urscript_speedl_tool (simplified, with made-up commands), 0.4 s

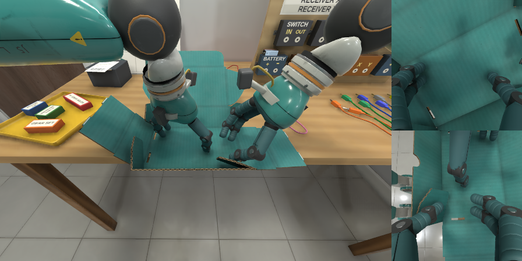R 75 220 203, -49 87 0, -1 -1 100, 43, tips 0 -30 145, 12 30 147, -12 30 147. L -28 245 247, 10 97 24, 87 3 -48, 100, tips 0 59 146, 12 -58 147, -12 -58 147. Base. Head 0 42. Camera 265, 0 67 74, 100 0 0

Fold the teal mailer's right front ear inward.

right: speedl(in_tool([-0.045, 0.027, -0.064, 0.00, 0.28, 0.00]), a=5)
right: rq_move(165)
right: set_thumb([0.000, -0.003, 0.002])
right: set_index([0.000, 0.000, 0.000])
right: set_middle([0.000, 0.000, 0.000])
left: speedl(in_tool([0.000, 0.000, 0.000, 0.00, 0.00, 0.00]), a=5)
left: rq_move(54)
left: set_thumb([0.000, 0.000, 0.000])
left: set_index([0.000, 0.000, 0.000])
left: set_middle([0.000, 0.000, 0.000])
set_base([0.000, 0.000, 0.000])
set_head([0.00, 0.00])
